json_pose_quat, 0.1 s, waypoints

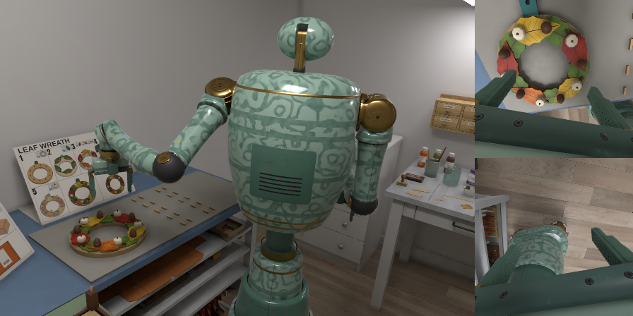R 361 -196 789, 0 0 -100, 0 -100 0, 110. L -99 581 970, -1 1 -100, 69 -73 -1, 110. Base. Camera -1131 -106 1530, 92 22 -33, 25 -97 6
{"right": {"position": [0.361, -0.196, 0.789], "rotation": [0.000, 1.000, 0.000, 0.000], "gripper": 0.110}, "left": {"position": [-0.099, 0.581, 0.970], "rotation": [0.005, -0.929, -0.371, 0.004], "gripper": 0.110}, "base": [0.000, 0.000, 0.000]}

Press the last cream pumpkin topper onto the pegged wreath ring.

{"right": {"position": [0.362, -0.196, 0.789]}, "left": {"position": [-0.065, 0.571, 0.969], "rotation": [-0.004, -0.930, -0.367, 0.000]}, "base": [0.000, 0.000, -0.001]}
